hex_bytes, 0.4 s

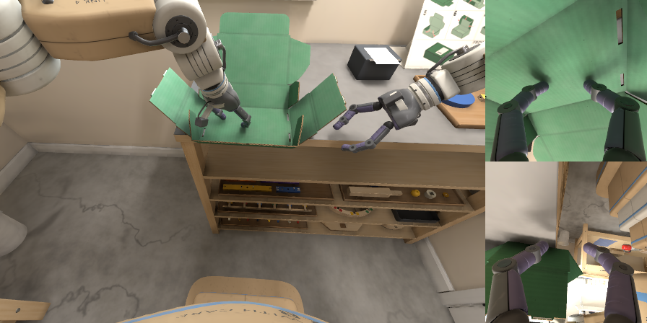R 249 354 357, -68 74 4, 4 9 -100, 50, tips 0 -34 146, 0 33 147. L -28 372 436, 20 91 36, -87 0 49, 50, tips 0 33 146, 0 -33 146. Base. Head 3 52. Camera 391, 0 79 61, 100 0 0

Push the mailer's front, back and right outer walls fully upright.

80B5A38E28F759390A99F8008008008008008007FC800804800800800818800800800800800800800800800800800
